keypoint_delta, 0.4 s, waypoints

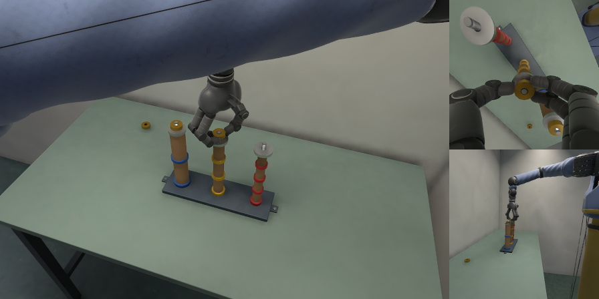R 0 605 649, 0 100 0, -84 0 -55, 24, tips 0 -26 158, 15 19 160, -15 22 159. Base. Camera 859, 2 71 71, 100 -2 0

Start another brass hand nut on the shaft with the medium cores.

R499501500491501470508501532t500507497i500496498m500494498 B500500500
